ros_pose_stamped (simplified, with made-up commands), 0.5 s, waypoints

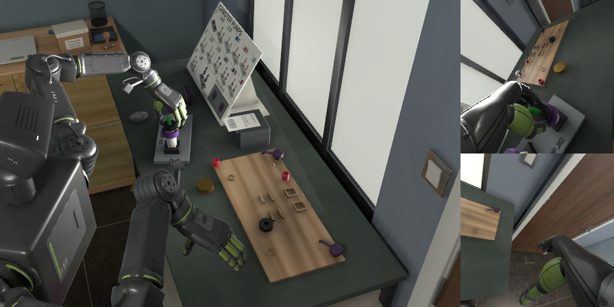R 425 -1 282, 0 0 -100, 100 0 0, 96, tips 15 -12 123, 21 106 124, 4 106 125, -13 107 122, -28 104 102. L 168 627 128, 0 0 -100, -97 24 0, 35, tips 16 -22 124, 21 -73 126, 4 -72 126, -12 -65 122, -27 -68 109. Base. Camera 565 -705 1183, -11 75 -65, 99 15 0
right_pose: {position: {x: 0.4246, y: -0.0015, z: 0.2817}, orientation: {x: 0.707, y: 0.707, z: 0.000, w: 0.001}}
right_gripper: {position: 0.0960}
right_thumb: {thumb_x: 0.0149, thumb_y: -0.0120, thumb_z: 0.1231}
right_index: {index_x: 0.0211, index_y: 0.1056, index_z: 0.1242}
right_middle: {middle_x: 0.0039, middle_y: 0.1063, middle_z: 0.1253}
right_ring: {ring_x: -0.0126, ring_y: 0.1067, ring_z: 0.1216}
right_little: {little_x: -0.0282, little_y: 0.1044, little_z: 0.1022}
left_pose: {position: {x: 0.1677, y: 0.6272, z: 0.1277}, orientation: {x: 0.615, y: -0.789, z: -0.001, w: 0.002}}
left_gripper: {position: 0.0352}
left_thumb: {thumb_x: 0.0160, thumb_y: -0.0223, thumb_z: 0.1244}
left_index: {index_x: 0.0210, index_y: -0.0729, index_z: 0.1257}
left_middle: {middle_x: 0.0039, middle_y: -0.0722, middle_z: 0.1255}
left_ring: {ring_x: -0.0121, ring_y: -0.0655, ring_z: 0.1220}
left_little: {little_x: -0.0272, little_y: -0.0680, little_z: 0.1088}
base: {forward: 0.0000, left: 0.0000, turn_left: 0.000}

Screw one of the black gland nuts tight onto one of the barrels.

right_pose: {position: {x: 0.4251, y: -0.0014, z: 0.2811}, orientation: {x: 0.707, y: 0.707, z: -0.001, w: 0.000}}
left_pose: {position: {x: 0.1677, y: 0.6268, z: 0.1266}, orientation: {x: 0.120, y: -0.993, z: -0.002, w: 0.007}}
left_gripper: {position: 0.0204}
left_thumb: {thumb_x: 0.0160, thumb_y: -0.0388, thumb_z: 0.1204}
left_index: {index_x: 0.0203, index_y: -0.0617, index_z: 0.1233}
left_middle: {middle_x: 0.0044, middle_y: -0.0669, middle_z: 0.1244}
left_ring: {ring_x: -0.0121, ring_y: -0.0652, ring_z: 0.1220}
left_little: {little_x: -0.0271, little_y: -0.0681, little_z: 0.1088}
base: {forward: -0.0001, left: -0.0001, turn_left: 0.000}
